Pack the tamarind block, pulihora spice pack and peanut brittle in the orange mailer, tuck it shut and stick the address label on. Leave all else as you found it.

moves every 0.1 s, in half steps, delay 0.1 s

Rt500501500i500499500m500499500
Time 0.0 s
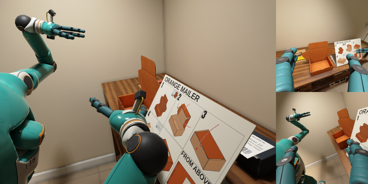C521 R480556371470508595587542524126t500425646i512574647m488574647e449592276 L430509470596529498496504400126t500575645i512426647m488426647e364551516

R500498500495502496500t500509500i500491500m500491500 L502498501500502504500
R499496502488506491500t500512500i500488500m500488500 L504496501500504511500
R493494480480510490500t500511500i500489500m500489500 L515504510499508514500
R484494442472514489500t500508499i500490499m500490499 L535516520500510515500
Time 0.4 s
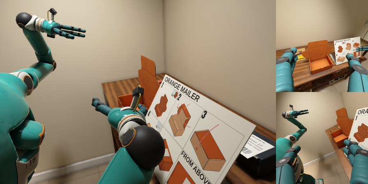C521 R480555369475517595590539517109t500436646i512562647m488562647e449588272 L432510471593536494493503400126t500575645i512426647m488426647e363549516

R477494416468514487500t500507500i500489500m500489500 L551528529501510513500
R474494404468514489500t500506500i500489500m500489500 L560534534502510512500
R473494401470516490500t500506500i500488500m500488500 L563536538503510510500
R472494403468514489500t500507500i500489500m500489500 L563536538503512510500
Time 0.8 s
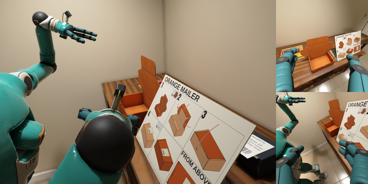C521 R476555352487538591594534499091t500443646i512551647m488551647e441578259 L442516476589544488485503401126t500575645i512426647m488426647e364552516

R473492405468514489500t500508500i500489500m500489500 L563536538503512510500
R474492408468514487500t500508500i500495500m500495500 L564536538503512510500
R476492413469514486500t500509500i500495500m500495500 L564536538503514510500
R478492420470514484500t500509500 L564536538502514512500
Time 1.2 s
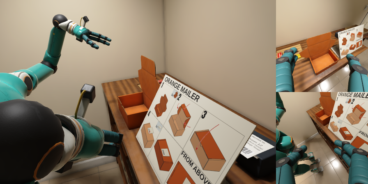C521 R470554328504562579596520479070t500453646i512541647m488541647e424565244 L458525486583552479474503404126t500575645i512426647m488426647e365552516

R481492434469514486500t500498500i500499500m500499500 L563534538502514512500
R486494454469514486500t500509499i500490499m500490499 L559534536502514512500
R492498477475512488500t500504500i500499500m500499500 L547528529500510511500
R497500497480508492500t500511499i500493499m500493499 L531516519499506508500e504456495
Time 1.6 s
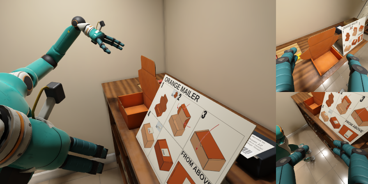C521 R467553318519576563594504466057t500461646i512534646m488534646e419560241 L470533493575560472464501407126t500575645i512426647m488426647e367544515

R499500502487506495500t500501500i500504500m500504500 L515508510500502506500
R499500502t500499500 L505504504
hold
hold
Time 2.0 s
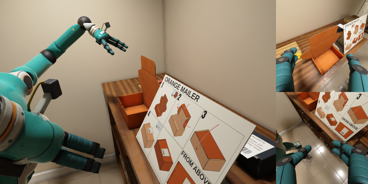C521 R467553318523579557593500464059t500462645i512537646m488537646e419557241 L472534495573562471463500407126t500575645i512426647m488426647e367539515

hold
B501501500
B502505500
B504510499
B505514499
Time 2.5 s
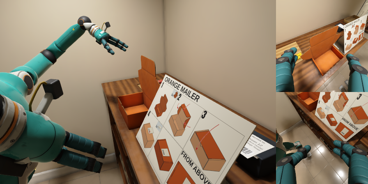C521 R467553319522578558593500464060t500461646i512538646m488538646e419558242 L473534495573562471463500407126t500575645i512426647m488426647e368539516

B507519498
B509523498
B511526498
B512529498
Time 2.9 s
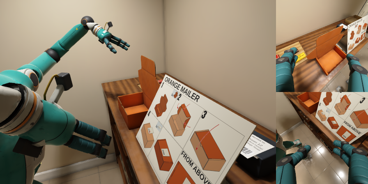C521 R468553328523578558593500463060t500461646i512538646m488538646e420558250 L475534504573562470462500407126t500575645i512426647m488426647e370539524

B513532497
B514534497
B514536497
B515536497
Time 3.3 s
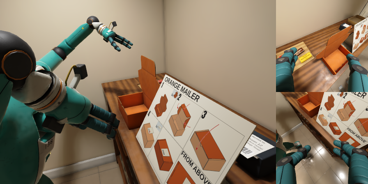C521 R471553342523579557593500463060t500461646i512538646m488538646e422558264 L479534519572562470462500408126t500575645i512426647m488426647e374539539

B515536497
B515536497
B514536497
B513534497
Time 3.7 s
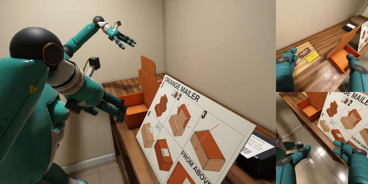C521 R474553359524579557592500462060t500461646i512538646m488538646e425558281 L484534535572562469461500408126t500575645i512426647m488426647e379539556

B512532497
B512529498
B511525498
B509521498
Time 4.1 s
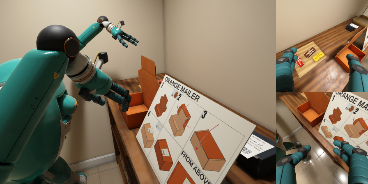C521 R477553372524579557592500461060t500461646i512538646m488538646e427558295 L488534549572562468460500408126t500575645i512426647m488426647e383539571

B507518498
B505514499
B503509500
hold
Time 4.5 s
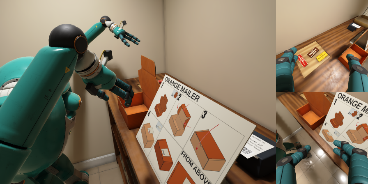C521 R478553380524579557592500461060t500461646i512538646m488538646e428558304 L490534557572562468460500409126t500575645i512426647m488426647e386539580

hold
hold
hold
hold
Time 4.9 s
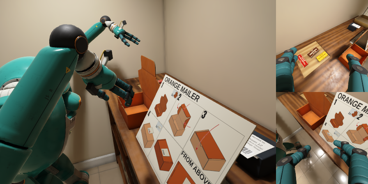C521 R478553380524579557592500461060t500461646i512538646m488538646e428558304 L490534556572562468460500408126t500575645i512426647m488426647e386539580

hold
hold
hold
R502510501e500508500 L502512501e506514502
R504528501499500502500e504524499 L506532502499500502500e518542504
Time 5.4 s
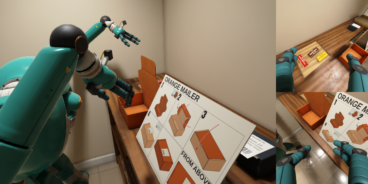C521 R478553380524579557592500461060t500461646i512538646m488538646e428558304 L490534556572562468460500408126t500575645i512426647m488426647e386539580

R504546501e508542501 L506548502e526568505
R500550500e508554501 L502550501499500502500e526580505
R498544499e508554501 L496542499e522576504
R496538499e508550501 L494536498501500498500e520568503
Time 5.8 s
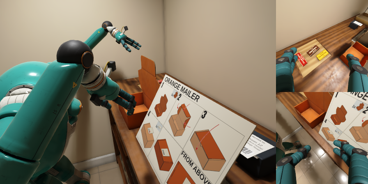C521 R479564380524579556592501461060t500461646i512538646m488538646e430569304 L491545556571563468460499408126t500575645i512426647m488426647e392557581

R498526499e510538501 L496524499e516554502
R498510499501500498500e506522500 L497508501501500498500e513532500
L498498499
hold
